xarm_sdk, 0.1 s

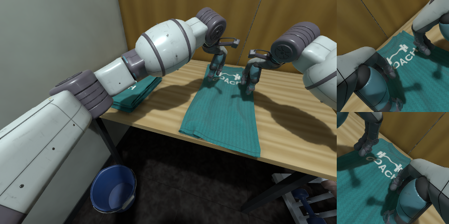R 781 -398 77, -1 0 -100, 97 -24 0, 54, tips 21 21 153, 30 95 154, 6 96 154. L 851 -256 101, 0 -1 -100, -79 62 0, 54, tips 21 -21 154, 30 -95 155, 6 -96 155. Base. Head -3 44. Camera 260 -4 432, 72 -4 -70, -5 -100 0
right.set_servo_cartesian([781.4, -397.6, 76.9, -179.7, 0.2, 75.8])
right.set_gripper_position(387)
right.move_thumb(21.0, 20.7, 153.4)
right.move_index(29.9, 95.0, 154.4)
right.move_middle(5.7, 95.6, 154.4)
left.set_servo_cartesian([850.8, -255.5, 100.9, -179.8, -0.6, -128.0])
left.set_gripper_position(386)
left.move_thumb(21.2, -20.9, 153.6)
left.move_index(30.2, -94.9, 154.8)
left.move_middle(5.9, -95.7, 154.7)
base.move(0.0, 0.0, 0.0)
head.move(-3.0, 44.1)

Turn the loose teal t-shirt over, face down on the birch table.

right.set_servo_cartesian([782.4, -398.6, 60.9, -179.8, 0.2, 75.7])
right.set_gripper_position(391)
right.move_thumb(21.0, 20.9, 152.9)
right.move_index(29.9, 94.4, 154.0)
right.move_middle(5.8, 96.0, 154.3)
left.set_servo_cartesian([852.9, -256.7, 78.9, -179.5, -0.5, -127.8])
left.set_gripper_position(387)
left.move_thumb(21.3, -20.6, 153.6)
base.move(0.1, -0.1, 0.0)
